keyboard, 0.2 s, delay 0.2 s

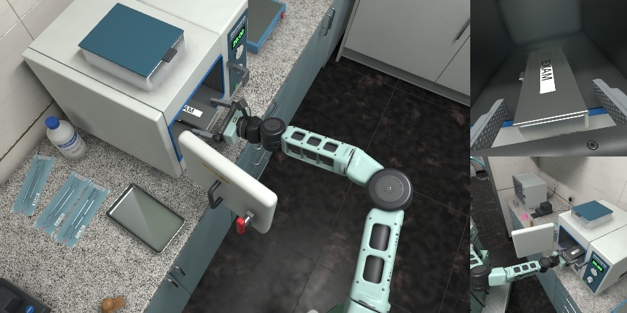R -100 1010 625, -88 23 41, 43 0 90, 110. Camera 1147, -1 90 44, 100 1 0

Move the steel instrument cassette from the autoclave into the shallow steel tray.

> a10 f5 w6 k3 l6
